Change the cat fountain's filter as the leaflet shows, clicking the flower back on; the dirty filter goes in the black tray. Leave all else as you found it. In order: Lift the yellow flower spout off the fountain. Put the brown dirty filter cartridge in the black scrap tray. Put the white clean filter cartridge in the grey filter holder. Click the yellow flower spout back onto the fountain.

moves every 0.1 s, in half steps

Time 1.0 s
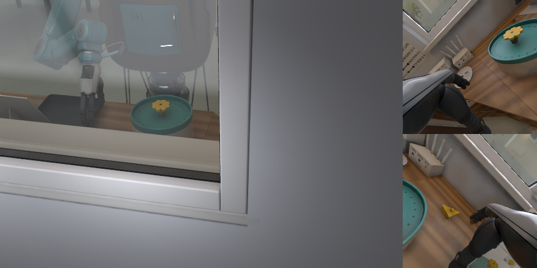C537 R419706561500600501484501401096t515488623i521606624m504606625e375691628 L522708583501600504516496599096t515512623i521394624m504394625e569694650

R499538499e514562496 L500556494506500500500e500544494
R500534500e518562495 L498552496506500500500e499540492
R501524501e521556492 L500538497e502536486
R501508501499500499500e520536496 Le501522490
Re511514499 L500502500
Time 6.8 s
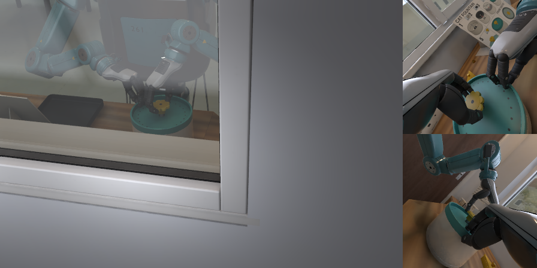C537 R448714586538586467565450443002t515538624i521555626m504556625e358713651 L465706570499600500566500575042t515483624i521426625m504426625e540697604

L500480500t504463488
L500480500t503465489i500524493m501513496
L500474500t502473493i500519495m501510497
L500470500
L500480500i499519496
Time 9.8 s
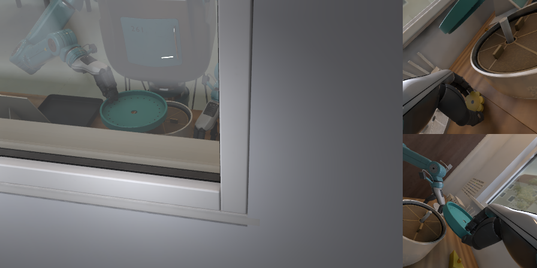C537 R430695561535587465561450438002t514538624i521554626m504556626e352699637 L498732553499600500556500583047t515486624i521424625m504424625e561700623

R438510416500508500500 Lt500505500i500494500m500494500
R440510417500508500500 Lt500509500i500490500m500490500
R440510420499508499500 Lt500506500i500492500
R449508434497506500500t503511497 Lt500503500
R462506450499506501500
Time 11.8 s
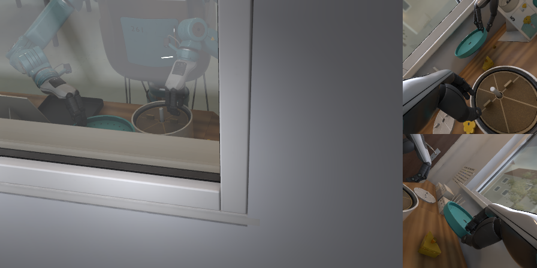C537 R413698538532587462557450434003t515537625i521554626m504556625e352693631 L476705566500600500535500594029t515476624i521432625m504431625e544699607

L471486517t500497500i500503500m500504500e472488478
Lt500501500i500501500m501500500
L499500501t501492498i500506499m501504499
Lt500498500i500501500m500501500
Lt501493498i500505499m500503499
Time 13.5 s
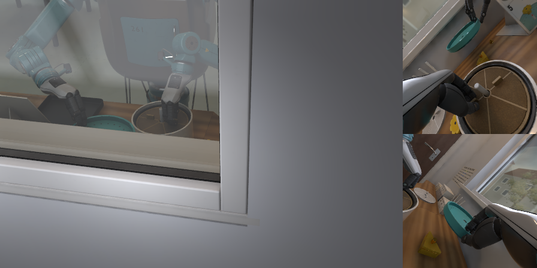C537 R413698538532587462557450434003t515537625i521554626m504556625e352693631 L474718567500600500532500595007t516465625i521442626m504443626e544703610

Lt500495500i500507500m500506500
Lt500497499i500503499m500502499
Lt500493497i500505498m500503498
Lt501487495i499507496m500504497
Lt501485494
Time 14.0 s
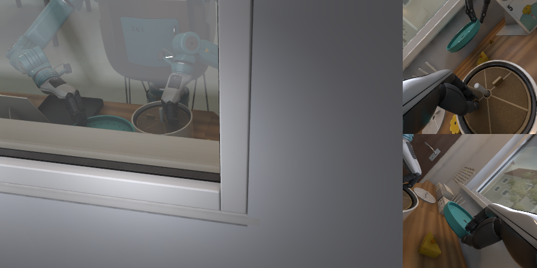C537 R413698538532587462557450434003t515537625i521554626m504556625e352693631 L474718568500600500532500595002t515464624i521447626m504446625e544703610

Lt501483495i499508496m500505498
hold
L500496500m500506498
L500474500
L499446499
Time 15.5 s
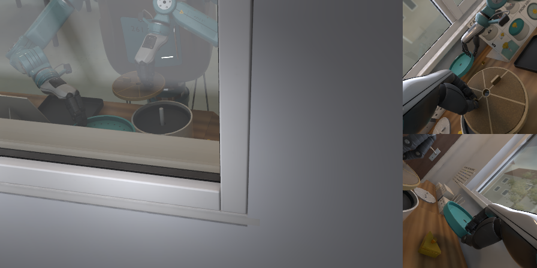C537 R413698538532587462557450434003t515538625i521554626m504556625e352693631 L455693580501600500545500589001t515462625i520446626m504446626e532673588

L410544551501520501500e435488485
L406544545501520501500
L403544537500520503500
L401544533499520501500
L401544527499520501500
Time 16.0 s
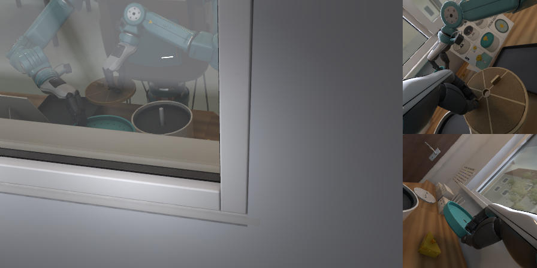C537 R413698538532587462557450434003t515538625i521554626m504556625e352693631 L430704591501600500561499579001t515462625i520446626m504447626e511674587

L399544523501520501500e423516515
L398544519501518501500e425512519
L396544515500518503500e426498517
L396544509500520503500e427488519
L400542505499520501500e428494524
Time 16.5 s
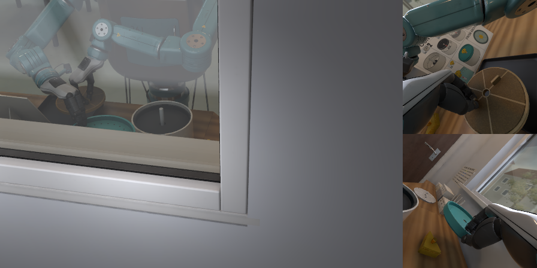C537 R413698538532587462557450434003t515538625i521554626m504556625e353693631 L402716596502600501574498567001t515462625i520446626m504447626e490675591

L412534505499516501500e437504529
L434526505500512503500e452508527
L463514502e475506516
Rt503512496 L487506499
hold
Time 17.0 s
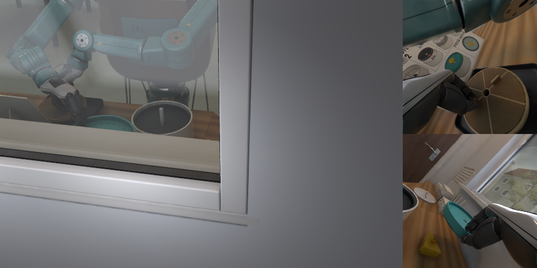C537 R413698538532587462557450434002t515538625i521554626m504556625e352693631 L388722597501600500580499561001t515462625i520446626m504447626e479676597

hold
hold
L504510501500502506500
L507522501501502508500
L506532500
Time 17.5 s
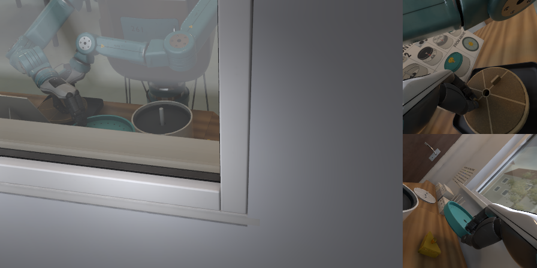C537 R413698538532587462557450434002t515538625i521554626m504556625e352693631 L388725597498600500580502560001t515462625i520446626m504447626e481678596

L501534501500500503500
L501528499
L501520499t500489496i500508497m501504498
L500512500t500496499i500503499m500501499
L500506500t500501500i500499500m500499500
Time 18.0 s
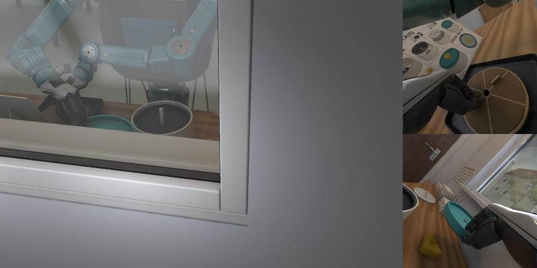C537 R413698538532587462557450434002t515538625i521554626m504556625e352693631 L388731597497600500580502560002t515462625i520446626m504446626e482682597

Lt500501500i500498500
Lt500502500i500498500m500498500
Lt500502500i500498500m500498500
Lt500505500i500494500m500493500
Lt500509499i500491499m500490499
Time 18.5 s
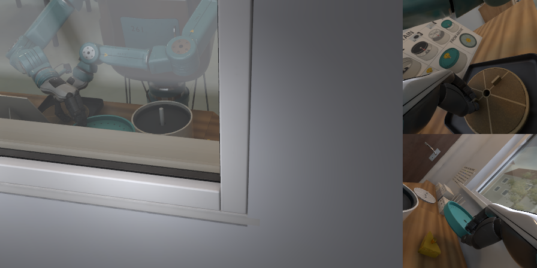C537 R413698538532587462557450434002t515538625i521554626m504556625e352693631 L388732597497600501580502560011t515467625i520441626m504441626e482682597

Lt500506499
Lm500495500
Lt500501500i501498500
L500492500
L503468500
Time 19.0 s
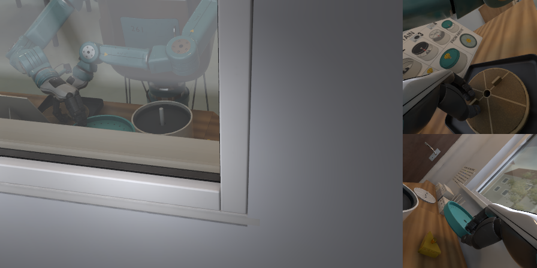C537 R413698538532587462557450434002t515538625i521554626m504556625e352693631 L389730597497600501580502560023t515472624i521434625m504434626e482682597

L513448498e509470484
L539446492500496500500e531470474
L567454487501492499500
L588464482501490499500
L598470480500490497500
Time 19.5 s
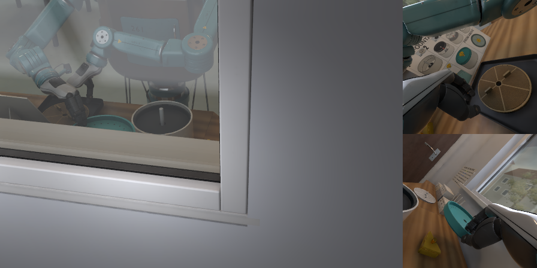C537 R413698538532587462557450434002t515538625i521554626m504556625e353693631 L404718594497600500576502564023t515472624i521434625m504434626e493676591

L602476478500490497500e589488475
L605478478501488499500e594486482
L605478478501488499500e597488487
L606478479500488497500e597488496
L606480479500490497500e599486503
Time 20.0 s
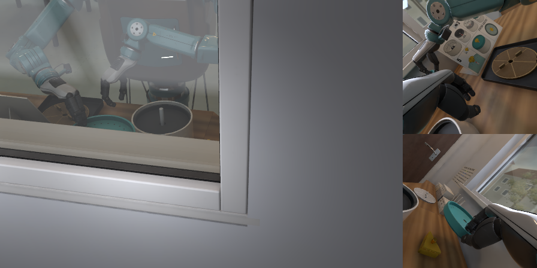C537 R413698538532587462557450434002t515538625i521554626m504556625e352693631 L432711588497600500569502572023t515472624i521434625m504434626e519674587

L606478477501488499500e603482511
L605478472501488499500e603480517
L603476468501488499500e601478525
L601478464501488499500e598476534
L600476460500488497500
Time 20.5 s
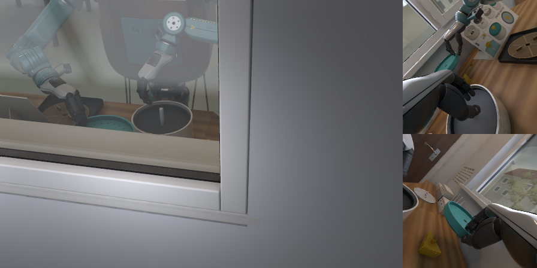C537 R413698538532587462557450434002t515538625i521554626m504556625e352693631 L460705580498600500561502579023t515472624i521434625m504434626e547668593

L596476455500488497500
L593478449501488499500
L591478442501488499500
L587476438501488499500
L582476434500488500500
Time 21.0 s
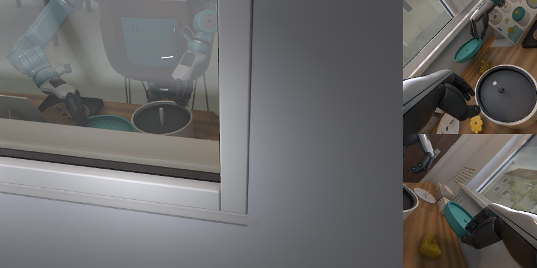C537 R413698538532587462557450434002t515538625i521554626m504556625e352693631 L487698563499600500551500586023t515472624i521434625m504434626e569661608

L581476430499488499500e535478533
L578476425499490499500e523478523
L573478423499490499500
L572478422500488500500
L572478419501488499500
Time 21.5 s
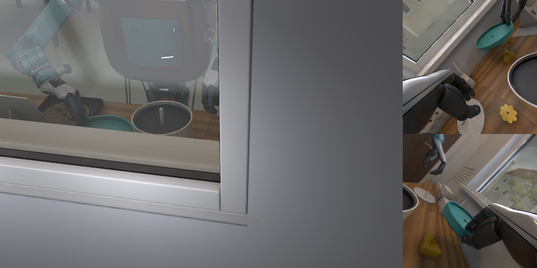C537 R413698538532587462557450434002t515538625i521554626m504556625e352693631 L506693545499600500543500590023t515472624i521434625m504434626e573658611

L572478419500488497500
L570478421499488499500
L570478421499488499500
L568486424499488499500
L564504428499490499500
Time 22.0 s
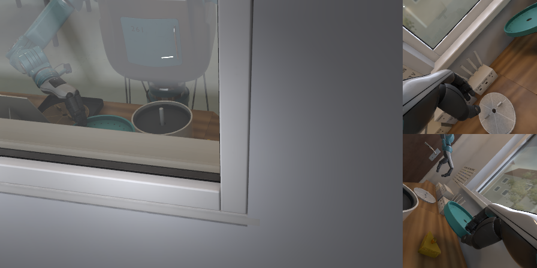C537 R413698538532587462557450434002t515538625i521554626m504556625e352693631 L525688524500600501533499594023t515472624i521434625m504434626e569657607

L556526437499492499500
L538550457499494499500e487510488
L521564473499496499500e493514493
L509570487
L504570496
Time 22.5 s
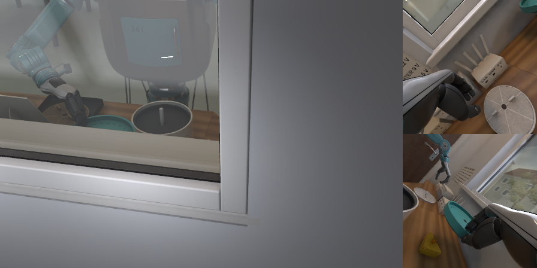C537 R413698538532587462557450434002t515538625i521554626m504556625e353693631 L532703515500600501530499595023t515472624i521434625m504434626e566660604

L501568501
L501566501
L500568500500498500500
L499566499
L499560501
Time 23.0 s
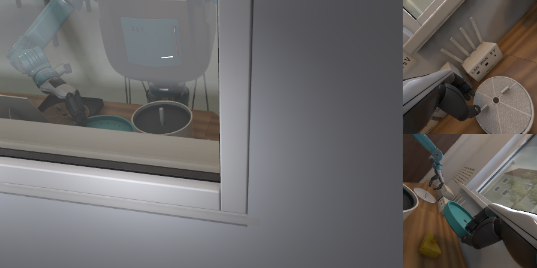C537 R413698538532587462557450434002t515538625i521554626m504556625e352693631 L532721515500600501529499596023t515472624i521434625m504434626e565667605

L499548501
L500526500
L500508500
hold
hold
hold
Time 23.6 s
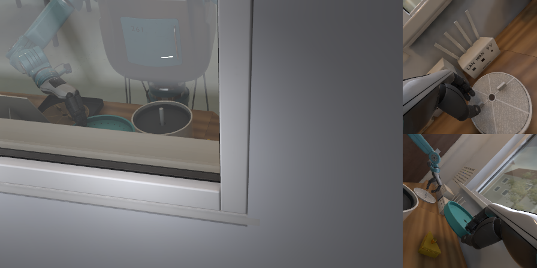C537 R413698538532587462557450434002t515538625i521554626m504556625e352693631 L532726515500600500529500596023t515472624i521434625m504434626e564670605

L500518500
L501534501499502499500t500497500i500502500m500504500
L501536501t500495500i500505500m500506500
L500526500t500495500
L499514499t500496500i500505500m500506500
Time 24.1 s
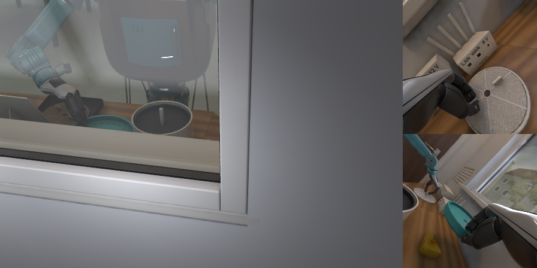C537 R413698538532587462557450434002t515538625i521554626m504556625e352693631 L533733515501600500530500595014t515468624i521439625m504440626e563673605

Lt500496500i500505500m500506500
Lt500496500i500505500m500506500
Lt500496500i500505500m500506499
Lt500496500i500505500m500505499
Lt500501500i500505500m500501499
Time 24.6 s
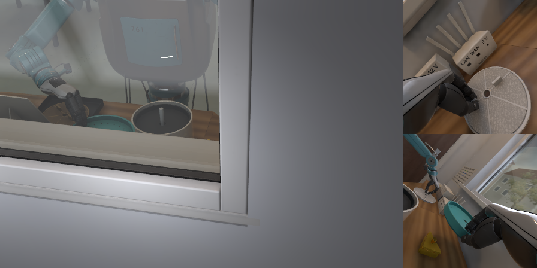C537 R413698538532587462557450434002t515538625i521554626m504556625e352693631 L532733515501600500530500595004t515464625i521445626m504446626e563673605

Lt500497499i500502499m501502499
Lt500492497i499504498m501503498
Lt501486495i499505497m501504498
Lt501486495i499507497m500505498
L500496500
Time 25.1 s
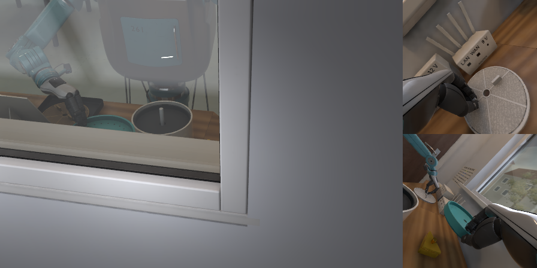C537 R413698538532587462557450434002t515538625i521554626m504556625e352693631 L533733515501600500530500595001t515463624i521446625m504447625e563673605

L500474500t501488496e507482501
L499448501
L496430504
L491424508
L477424520501504501500
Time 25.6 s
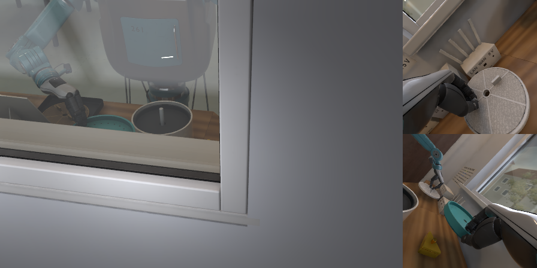C537 R413698538532587462557450434002t515538625i521554626m504556625e352693631 L531717516501600500530500595001t515463624i521446625m504447625e566667606

L464430532501506501500
L446442546500506500500
L433458558500508500500
L424470564500510500500
L422478567501510501500e506490505
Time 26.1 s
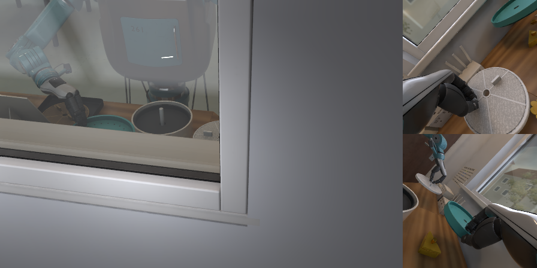C537 R413698538532587462557450434002t515538625i521554626m504556625e352693631 L514705530501600499537501593001t515463624i521446625m504447625e570663609

Rt503512496i499492497m500495497 L419482570503510500500e500488497
L419482570503510500500
L418482569501510501500
L418480569500510500500
L419482570500510500500
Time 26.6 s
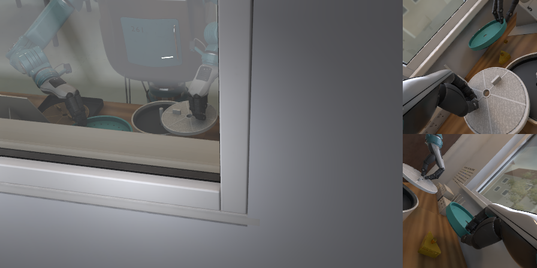C537 R413698538532587462557450434002t516538625i521555626m504555625e352693631 L492700549501600499545500589001t515463624i521446625m504447625e568662606

L421482569503510500500
L423488566503510500500
L427494561500510500500
L445510547500508500500e469502478
L462522533501506501500
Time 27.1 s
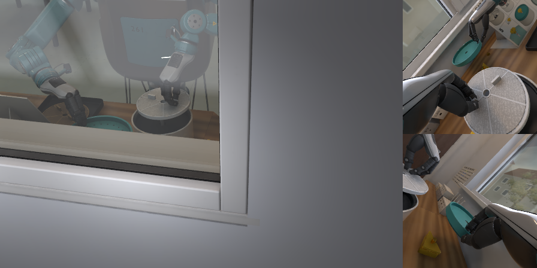C537 R413698538532587462557450434002t516538625i521555626m504555625e352693631 L474699564501600499552500585001t515463624i521446625m504447625e559662599

L481518515
hold
L500500500
hold
Rm500497499
L500500500
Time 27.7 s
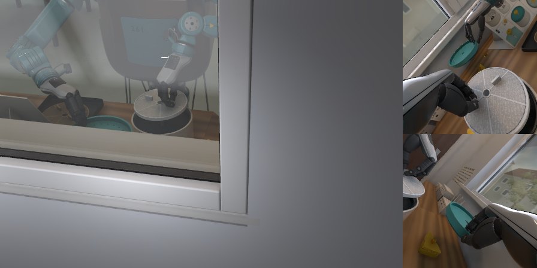C537 R413698538532587462557450434002t516538625i521555626m504555625e353693631 L473701566501600500553500585001t515463624i521446625m504447625e557663598

hold
hold
L501506501499500504500
Rt501511496 L502512504498500509500
L502518504
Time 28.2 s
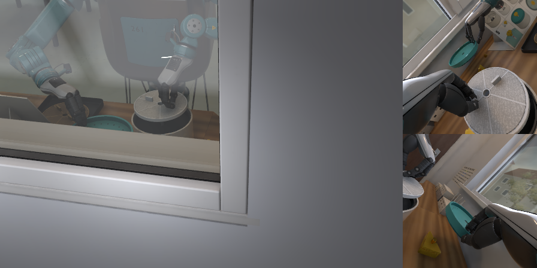C537 R414698538532587462557450434002t516538624i521555626m504555625e353693631 L473703566497600499553502585001t515463624i521446625m504447625e559665599

L501524501
L500536500
L500546500
L500548500
L501546501
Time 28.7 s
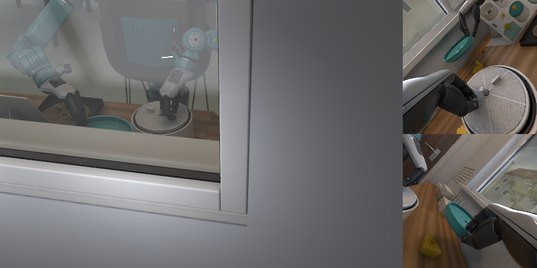C537 R413698538532587462557450434002t515538624i521554626m504555625e352693631 L473714566497600499553502585001t515463624i521446625m504447625e560670601

L500534500
L500522500
L499510501
hold
L500500500
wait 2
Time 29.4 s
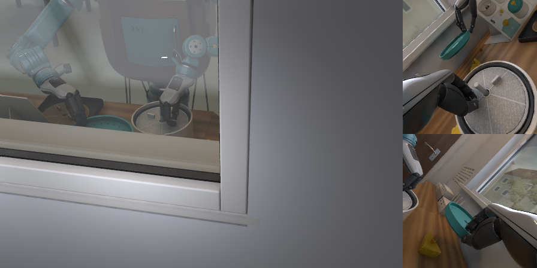C537 R413698538532587462557450434002t515538624i521554626m504555625e353693631 L473718566497600499553503585002t515463624i521446625m504447625e560673602

Lt500491497i500505498m500503499
L500502500t500497499i500502499m500501499
Lt500501500i500499500m500499500
Lt500501500i500499500
Lt500502500i500498500m500498500
R503498503 L500498500t500503500i500498500m500497500
R515494522500498500500 L500480500t500507500i500493500m500492500
R532492545500496500500 L503458500t500504500i500497500m500495500
R548488567501494501500 L517450493t500507500i500492500m500491500
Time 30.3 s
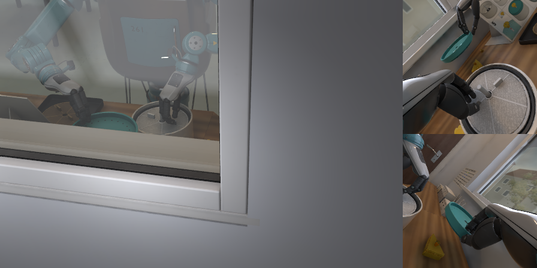C537 R417697543533587463558451435002t515538624i521554626m504555625e352694633 L473714566497600499553503585014t515469624i521440625m504440625e560671601

R557486577501492501500 L533456484t500511500i500489500m500488500e523466510
R562484581500492503500 L554480473501500499500t500516500i500484500m500484500
R562486581502492504500 L570504463501502496500t500518500i500482500m500483500
R563484583503492503500 L576522460t500516500i500484500m500485500
R562486581503492503500 L570534463501502499500t500509500
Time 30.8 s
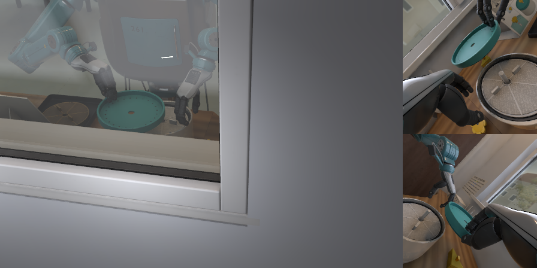C537 R433693565532588466563453438002t515538624i521554626m504555625e352697635 L488710559499600500554501584054t515488624i521420625m504419625e569665608

R560490580501492501500 L556546470501500499500
R557498575501492501500 L544552478500500497500
R549516565501494501500 L526552486
R539534553501496501500 L512548495
R525546533501496501500 L503528500
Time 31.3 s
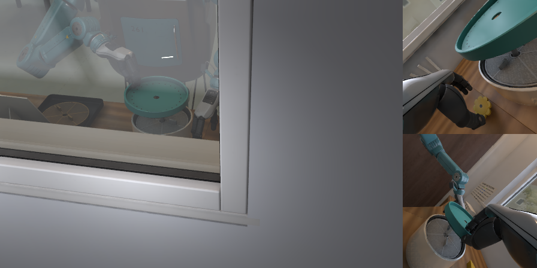C537 R447696584532590469568456441002t515538624i521554626m504555625e358703636 L498723554500600500554500584063t515492624i521415625m504415625e572668613

R509546514 L500508500
R502530504
hold
hold
hold
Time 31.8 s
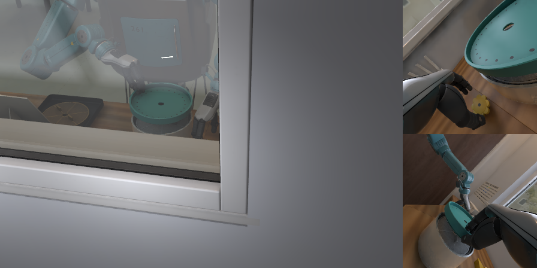C537 R448703586532590470568456442002t515538624i521554626m504555625e358706640 L498724554500600500554500584063t515492624i521415625m504415625e572669613

hold
hold
hold
R497508497499500499500 L500518500
R497518497 L499534501t500495500i500503500m500503500
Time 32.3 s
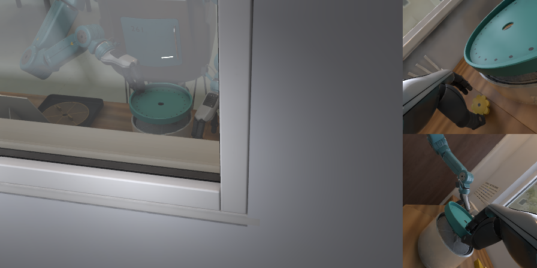C537 R448703585532590470568456442002t515538624i521554626m504555625e358706640 L498726554500600500554500584063t515492624i521415625m504415625e572669613

R499526499499500499500 L499534501t500493500i500506500m500505500
R500528500 L500524500
R500526500 L500514500t500495500i500505500m500505500
R499522501499500499500 Lt500496500i500505500m500505500
R499518501497500497500 Lt500496500i500505500m500505500
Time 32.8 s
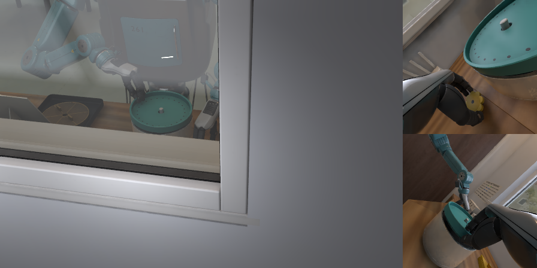C537 R447710585533589469568455442002t515538624i521554626m504555625e357709645 L498731554500600500554500584048t515485624i521422625m504421625e572672613

R500518500497500495500 Lt500496500i500505500m500505500
R500518500495500493500 Lt500501500i500499500m500505500
R500516500494500495500 Lt500497500i500501500m500501500
R500508500496500496500 Lt500491499i500504499m500501499
Lt501485498i500509499m500502499
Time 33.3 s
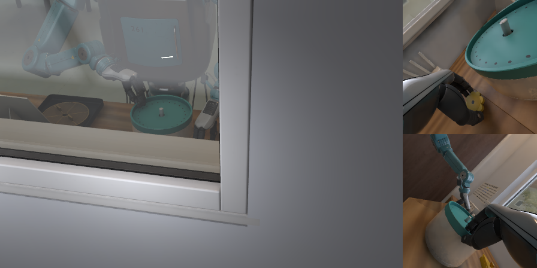C537 R448714585536587466566450444002t515538624i521554626m504555625e356711650 L498731554500600500554500584046t515485624i521424625m504424626e572672613

Lm501504499
Lt501487498i499509499m501505499
Lm500506499
hold
Lt501487498m500505499
